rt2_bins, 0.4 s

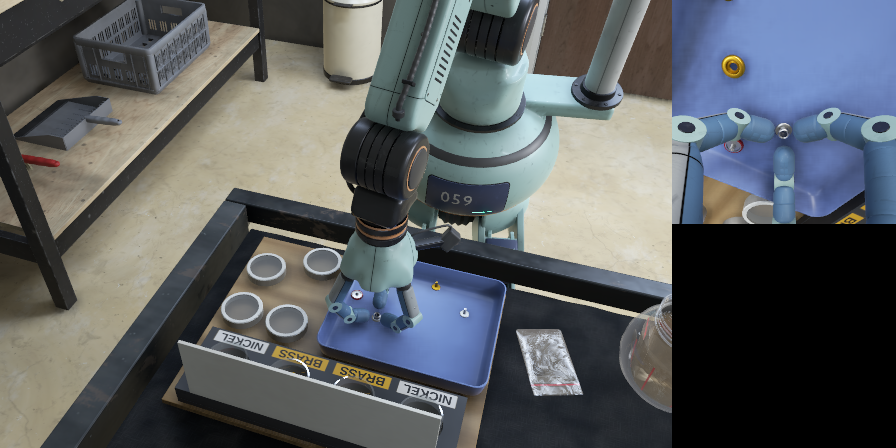R 421 -123 16, 0 1 -100, 100 -10 0, 19, tips 0 -17 132, 15 8 132, -15 9 132. Base. Camera 982 -84 668, -74 -12 -66, -16 99 0

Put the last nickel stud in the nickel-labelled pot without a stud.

0 128 128 124 128 128 128 233 128 132 128 125 126 128 131 126 128 128 128 128
